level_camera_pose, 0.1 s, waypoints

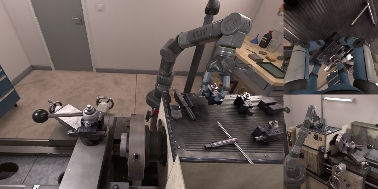R 293 354 470, -15 94 -30, -97 -20 -15, 26, tips 0 -34 146, 41 0 146, 0 8 146, -39 0 146. Camera 633, 3 62 78, 100 -5 0
R573589368485594470403480485026t500500500i500500500m500500500r500500500

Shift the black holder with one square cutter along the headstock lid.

R571588371475594478404480522012t500521491i469502488m501473480r532501487
